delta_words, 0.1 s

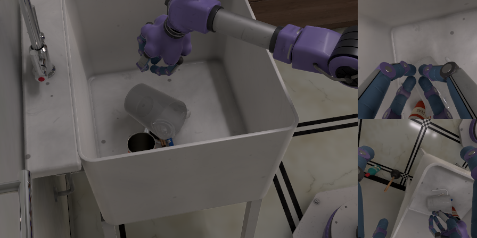R 102 840 1245, 0 100 0, -19 0 -98, 195, tips 0 -110 179, 109 0 179, 0 109 179, -109 0 179. L -71 1042 1011, -36 90 24, 67 7 74, 14, tips 0 17 179, 17 0 179, 0 -17 179, -17 0 179. Camera 1233, 0 79 62, 100 -1 0

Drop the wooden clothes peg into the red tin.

R right 0 L right 7 down 2 near 23 tipnear 1 open 20t500515500i515500500m500485500r485500500
